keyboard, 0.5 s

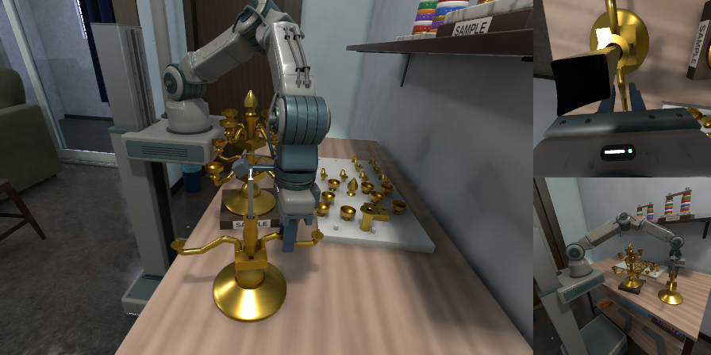R 48 318 376, -3 100 0, -11 0 99, 25. Base. Camera 439, 2 45 89, 100 -3 0

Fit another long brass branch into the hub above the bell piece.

> d15 r57 w26 q7
